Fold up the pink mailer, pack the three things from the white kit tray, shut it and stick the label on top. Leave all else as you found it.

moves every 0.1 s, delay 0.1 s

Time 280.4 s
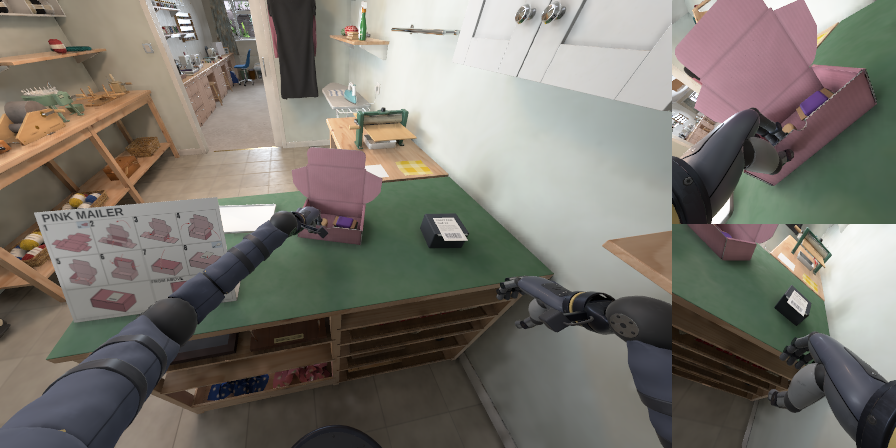C542 R603624315499600507495493600050t515514624i521580625m504579625r487580621l472582609e611612216 L482637397510595529468530410000t517459623i523446625m505449625r487451621l473449609e423602295 E497542

hold
R493497507500500501500 L500499500
R486495514501500503500 L500499499
R483494518501500503500 L502499494500499500500m500508495r501505498l501502499
R483495517501500503500 L504499486500498500500
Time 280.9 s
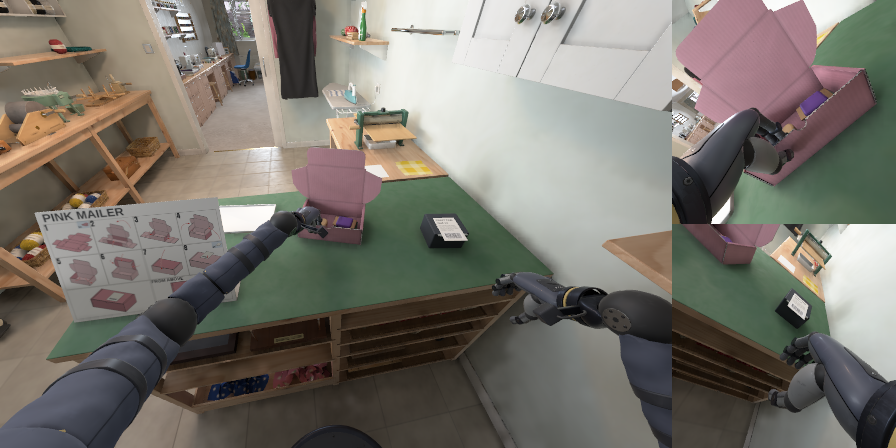C542 R600623318498600508495492600050t515514624i521580625m504579625r487580621l472581609e612612220 L482637397510595529468530410000t517459623i523446625m505449625r487451621l473449609e423602295 E497542

R483494517501500503500 L507498474499497500500i496520490m500508496
R483494516501501504500 L509498464497497501500
R484494517501501504500 L512499457497496501500
R484494517501500503500 L513500455497496501500i497521489r501505498l499500500
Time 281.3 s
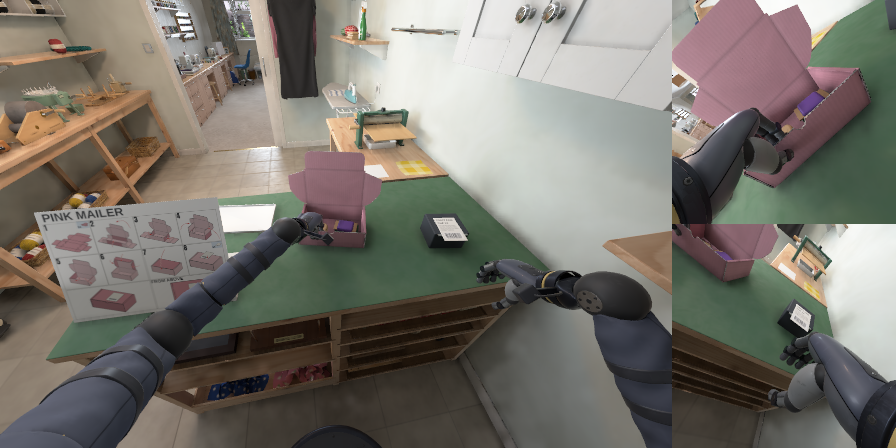C542 R592620326492599509496491600050t515514624i521580625m504579625r487580621l472581609e614613231 L486636384508596526472528408000t517459623i522446625m504449625r487452621l474451608e421608289 E497542

R484494517501500503500 L512500457497496501500e496512486
R483494517501500504500 L511500460496496501500
R483495517501500504500 L511500461496496501500t502467482m500507496r501503499
R483495517501500503500 L512500460497497501500
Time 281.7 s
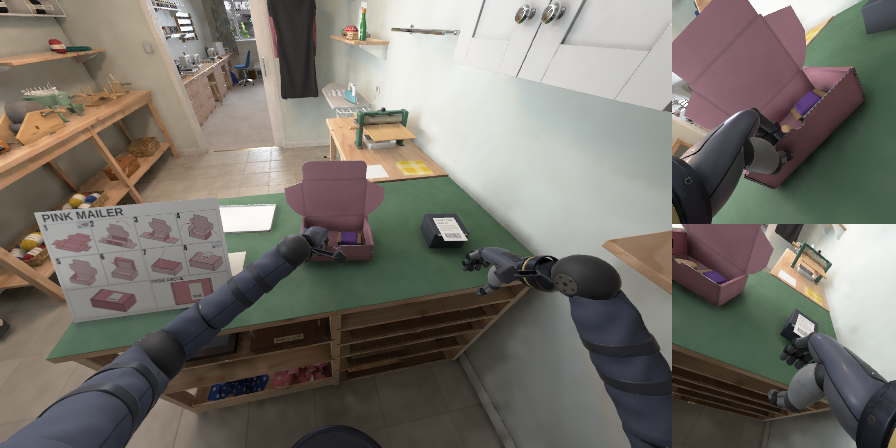C542 R586618333488599510497490599050t515514624i521580625m504579625r487580621l472582609e614613238 L490636368505597524477524406000t517459623i521445625m504449624r487453621l473451608e420612284 E497542

R484494517501500503500 L512501460497497501500
R484494517501500504500 L512501462497497500500
R483494517501501504500 L510500468497497500500
R483494517501501503500 L507500475497498501500
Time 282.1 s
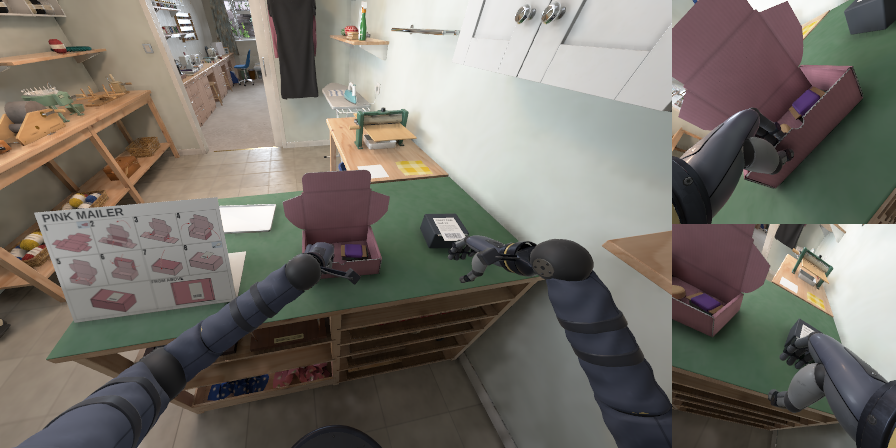C542 R579616340483598511497489599050t515514624i521580625m504579625r487580621l472581609e613614248 L495636352504598520482520404000t517459623i521445625m504449624r488453621l473450608e422618279 E497542

R483495517501500503500 L504501486
R483495517501500503500 L502502494498500501500
R483494517501500504500 L501503498
R485494516501500503500 L500504500498500500500
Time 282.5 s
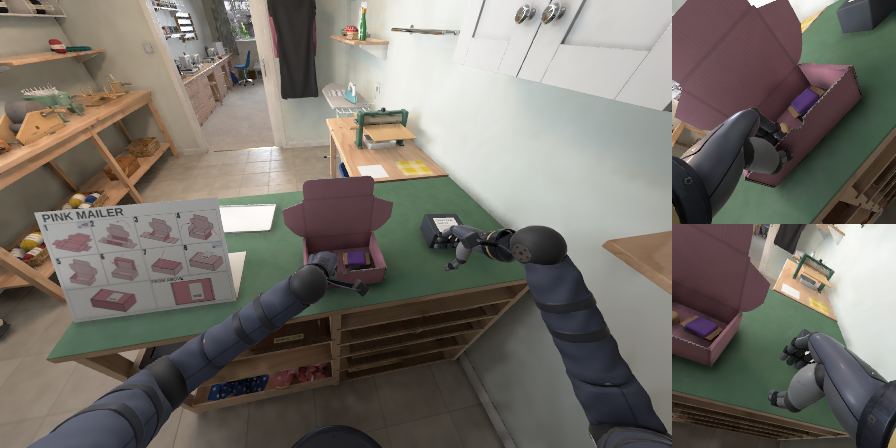C542 R571614348479597512498488599050t515514624i521580625m504579625r487580621l472582609e609614257 L497637345503598517484517403000t517459623i521445625m504449624r488453621l473450608e423620277 E497542

R490497510501500502500 Lt501467482i498522489m501506497r500501499
L500502500
hold
Lt501468482r501503498
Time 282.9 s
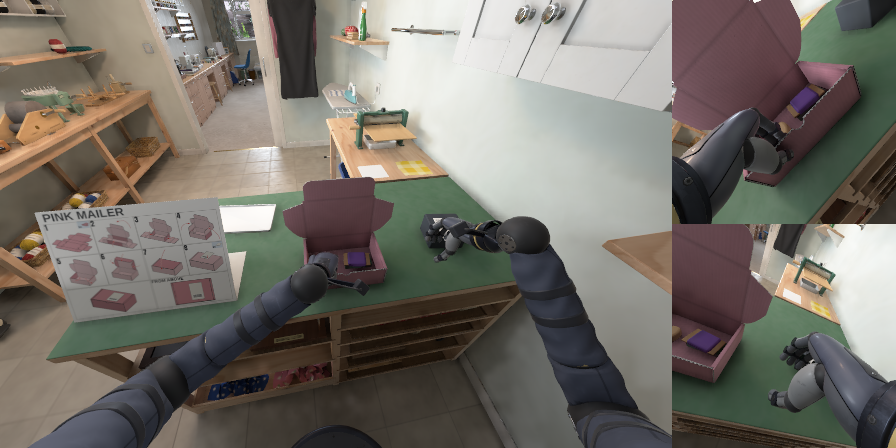C542 R567612352476596513499487599050t515514624i521580625m504579625r487580621l472582609e607615262 L497638345503599516484516403000t516459623i521445625m504449624r488453621l473450608e424620277 E497542

hold
hold
R498498505500501502500 L500502500500503501500
R495497509500501503500 L500502500500505501500e493496503
R494497512501502504500 L499502500499505500500
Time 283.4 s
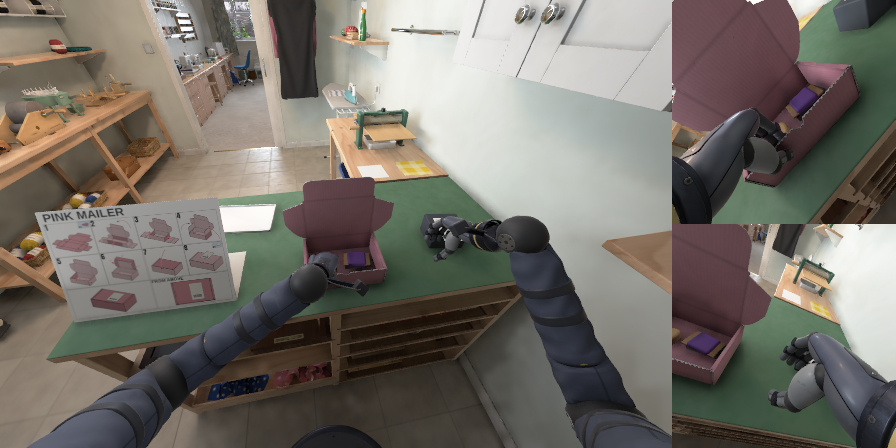C542 R566611354473596513500486599050t515514624i521580625m504579625r487580621l472582609e605615264 L497637345503599516481516403000t516459623i521445625m504449624r488454620l473450608e422619277 E497542

R494497512501502504500 L499502501499505500500
R494497511501502504500 L500502501500506500500
R493497511501501503500 L500502500500506500500
R493497511501501503500 L500502500500506500500t500468482i499523488r500501500
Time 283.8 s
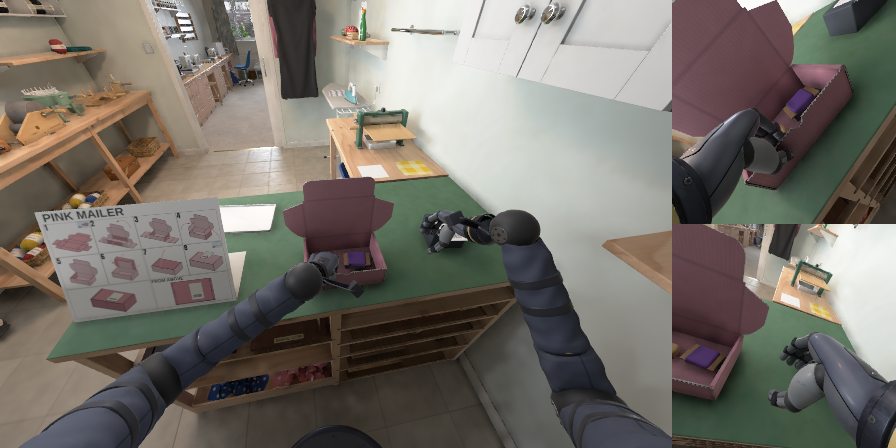C542 R563610358469594515503485599050t515514624i521580625m504579625r487580621l472582609e603616267 L497637345504599515475516405000t517459623i521445625m504450624r488455620l473450608e421618278 E497542

R494497512501502504500 L500502501500506501500
R494497511501502504500 L500502501500506501500m500504498
R495497510501502504500 L500502500499506500500
R497499507
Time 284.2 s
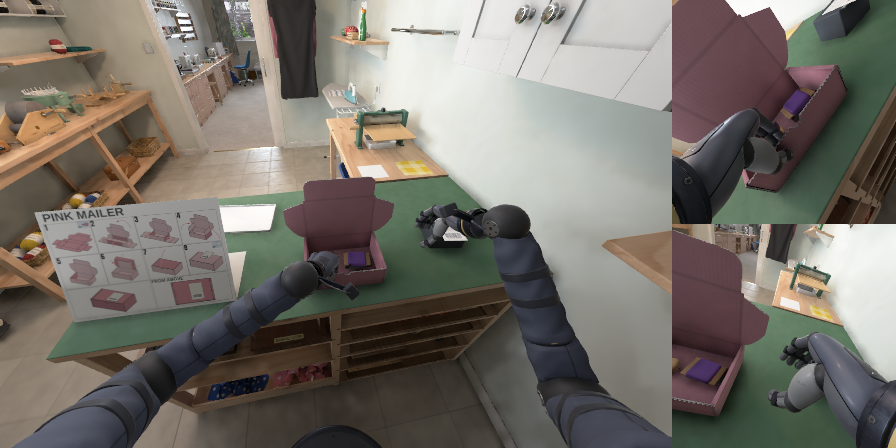C542 R560609363464592517506484599050t515514624i521580625m504579625r487580621l472582609e600616270 L497637345505599515467516407000t517458623i520444625m504450624r488456620l473450608e418617278 E497542

Lt499469483i499525488r500499500
hold
L500502500
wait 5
R496501511500492500500 Lt497469483i498525487m500503499r500501500
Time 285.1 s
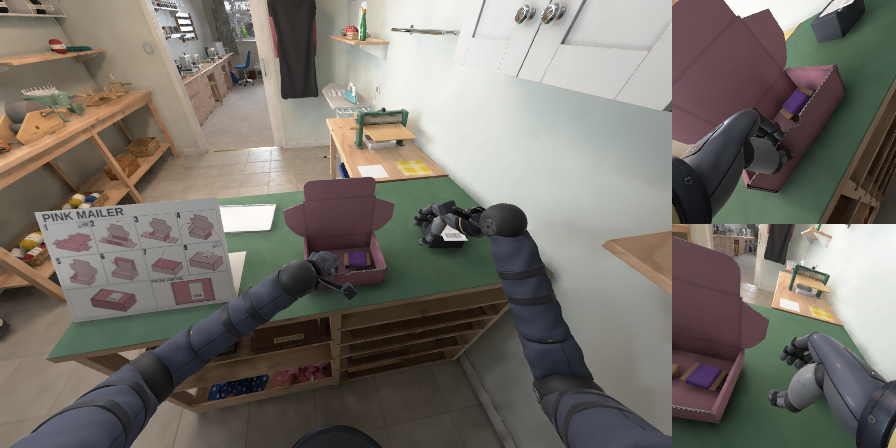C542 R560608364463591517507484598050t515514624i521580625m504579625r487580621l472582609e599616271 L497637345506599515466516407000t517458623i521444626m504450624r488455620l473450608e417617278 E497542

R491501523500486500500 L500503500
R488500532500487500500
R487500537500490500500 L500504501
R490502542 L500505501
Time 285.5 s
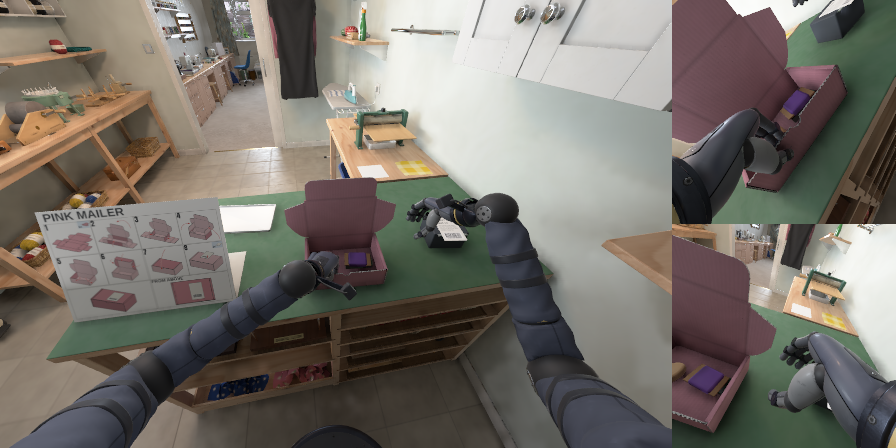C542 R556609372461591512493484598050t515514624i521580625m504579625r487580621l472581609e597613279 L497638345506599515466516407000t517458623i520444625m504450624r488456620l473450608e417617278 E497542

R494505543
R498505528
R500502511 Lt496469483i499525487r500499500
R501500502501500500500 L500505500
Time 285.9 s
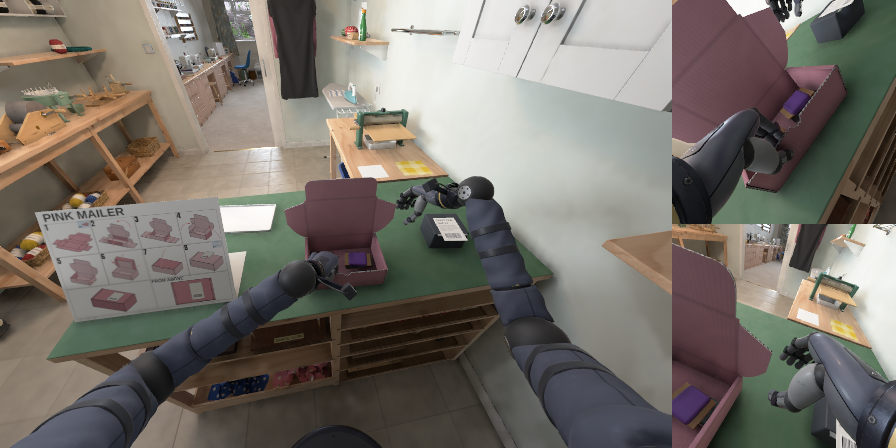C542 R553610387461591509488485598050t515515624i521580625m504579625r487580621l472582609e591607290 L497638345506599515465516408000t517458623i520444625m504450624r488456620l473450608e418617278 E497542

hold
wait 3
R500501501
Lt495470484i499526487r500501500
hold
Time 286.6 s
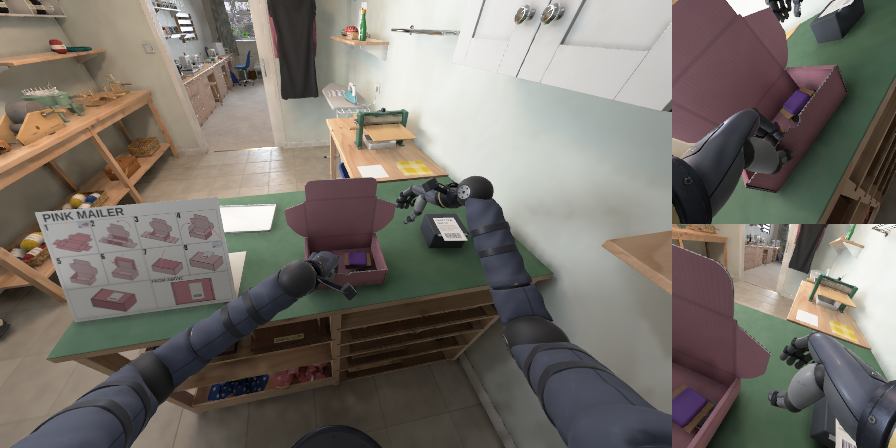C542 R554610388461591510488484598050t515515624i521580625m504579625r487580621l472582609e591607291 L497638345506599515466516408000t516458623i520444625m504450624r488455620l473450608e417617278 E497542

hold
Re504497500
Re515491499
Re524484498
Re526481498
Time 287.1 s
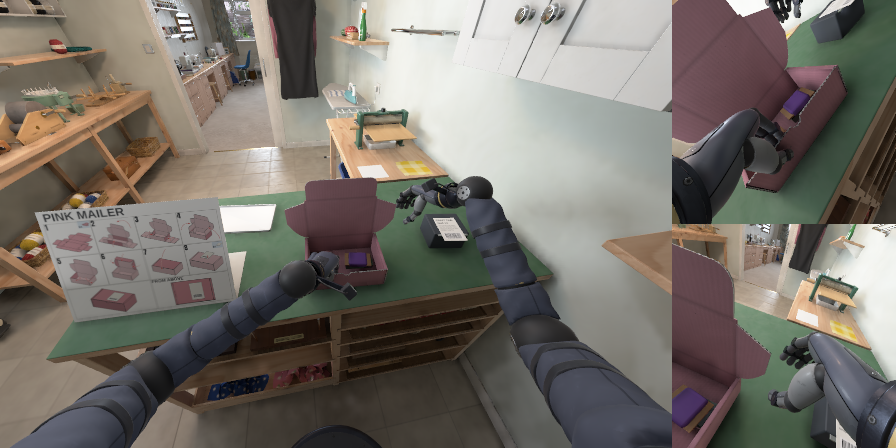C542 R553610388461591510488484598050t515515624i521580625m504579625r487580621l472582609e594606290 L497638345506599515466516408000t516458623i520444625m504450624r488456620l473450608e418617278 E497542

Re524480498
Re522479499
Re520479499
R501501501
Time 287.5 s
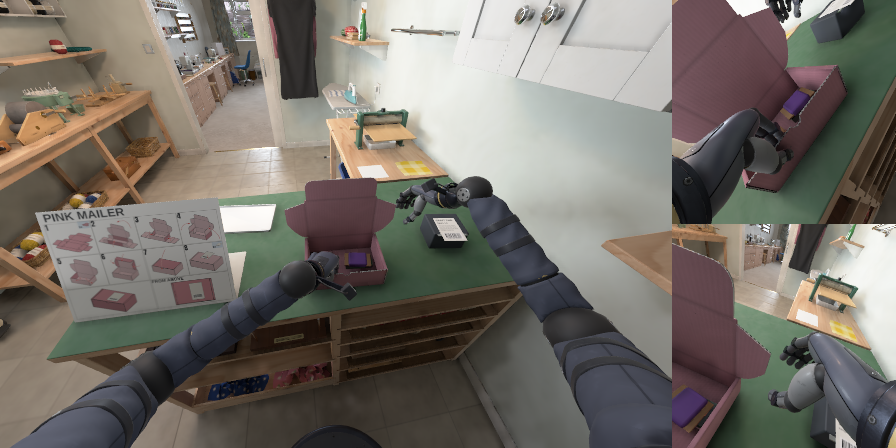C542 R553610388461591510488484598050t515515624i521580625m504579625r487580621l472582609e604598290 L497638345506599515466516407000t516458623i520444625m504450624r488456620l473450608e417617278 E497542

hold
hold
R485501492497501506500 Lt494470483m501502499r500499500
R474501482494501511500
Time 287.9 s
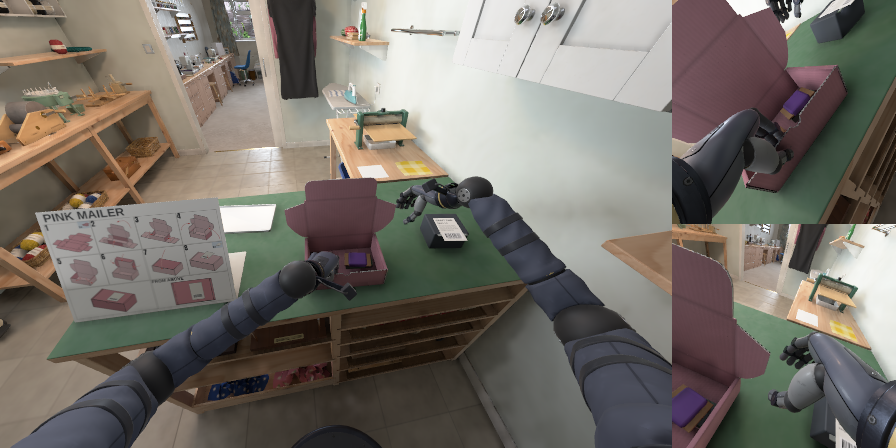C542 R553610388460591510488484598050t515515624i521580625m504579625r487580621l472582609e607595289 L497638345506599515466516407000t516458623i520444625m504450624r488456620l473450608e417617278 E497542

R482502470495500511500e511508482
R498504463498500509500
R501507461499500506500i500499500
R494509465501500504500
